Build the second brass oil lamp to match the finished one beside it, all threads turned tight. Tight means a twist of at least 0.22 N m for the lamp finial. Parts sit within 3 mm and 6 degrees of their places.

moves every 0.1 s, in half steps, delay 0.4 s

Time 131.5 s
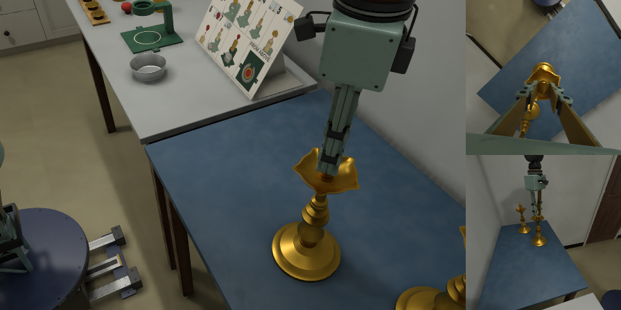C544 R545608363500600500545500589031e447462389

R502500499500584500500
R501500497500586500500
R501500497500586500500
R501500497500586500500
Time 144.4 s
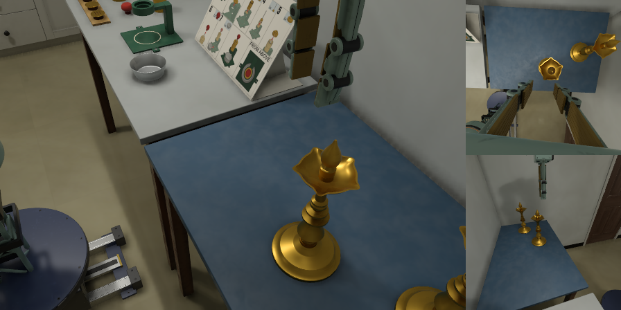C544 R533574367500600500538499407060e429441395

hold
hold
hold
hold
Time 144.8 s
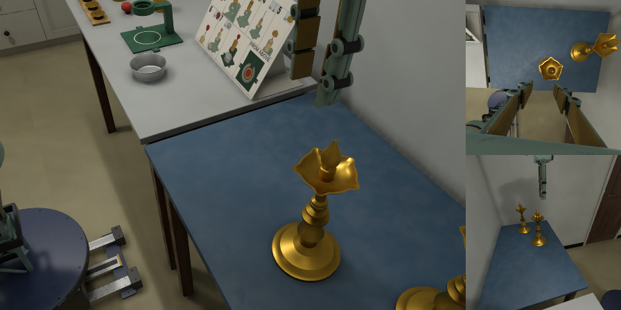C544 R533575367500600500538500407060e429441394

hold
hold
hold
hold
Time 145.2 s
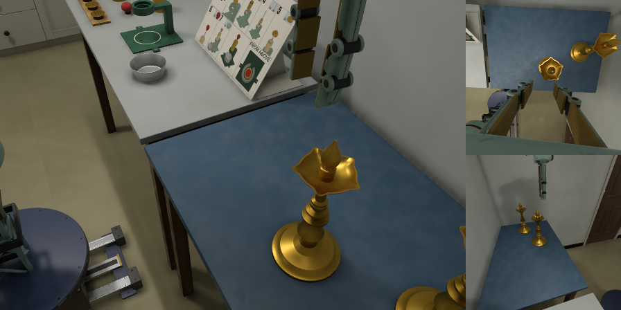C544 R533575367500600500538500407060e429441394

done
